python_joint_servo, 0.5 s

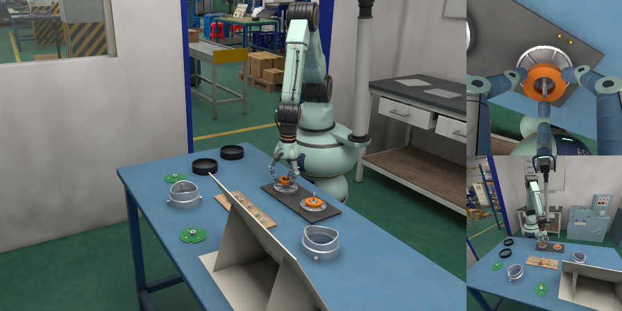R joints -37 26 128 -7 23 134, 295 234 62, -1 0 -100, -1 -100 0, 49, tips 0 -32 146, 28 16 146, -29 17 146. Torso joints 312. Base. Camera 1127 1366 749, -44 -81 -39, -88 48 0
arm.servo_j([-0.652, 0.449, 2.229, -0.127, 0.404, 2.343])
arm.gripper.move(0.049)
arm.move_thumb(0.000, -0.032, 0.146)
arm.move_index(0.028, 0.016, 0.146)
arm.move_middle(-0.029, 0.017, 0.146)
torso.move(0.312)
base.move(0.000, 0.000, 0.000)

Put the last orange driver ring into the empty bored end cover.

arm.servo_j([-0.650, 0.496, 2.229, -0.143, 0.355, 2.359])
arm.gripper.move(0.035)
arm.move_thumb(0.000, -0.019, 0.143)
arm.move_index(0.012, 0.006, 0.140)
arm.move_middle(-0.013, 0.008, 0.141)
